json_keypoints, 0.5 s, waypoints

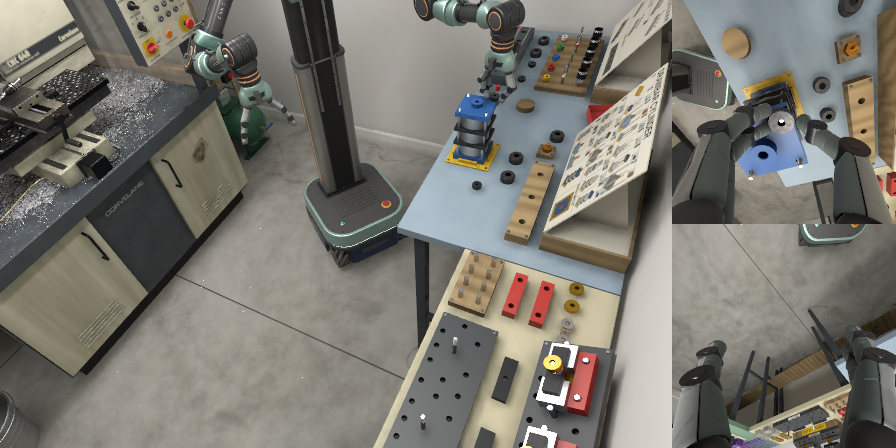R 438 -362 1097, 12 2 -99, 0 100 2, 126, tips 0 -75 146, 12 74 147, -12 74 147. L 623 287 1045, -1 0 -100, 97 24 0, 27, tips 0 22 146, 12 -21 147, -12 -22 147. Base. Camera 1553 -525 1866, -65 17 -74, 41 90 -15
{"right": {"points": [423.8, -364.8, 1216.2, 437.9, -435.1, 1095.3, 437.5, -289.0, 1098.7], "thumb": [0.0, -74.9, 145.6], "index": [11.5, 73.6, 146.7], "middle": [-11.5, 73.6, 146.7]}, "left": {"points": [623.5, 286.9, 1165.4, 645.6, 292.8, 1045.3, 600.1, 281.7, 1045.5], "thumb": [0.0, 22.3, 145.9], "index": [11.5, -21.3, 146.8], "middle": [-11.5, -21.9, 146.8]}, "base": [0.0, 0.0, 0.000]}

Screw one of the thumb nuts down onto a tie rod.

{"right": {"points": [423.3, -363.7, 1216.4, 437.7, -434.7, 1096.0, 437.3, -288.7, 1098.5]}, "left": {"points": [622.3, 286.7, 1165.4, 638.8, 304.5, 1045.5, 605.5, 270.6, 1045.3], "thumb": [0.0, 22.6, 145.8], "index": [11.5, -22.1, 146.8], "middle": [-11.5, -21.7, 146.7]}, "base": [0.6, -0.2, 0.000]}
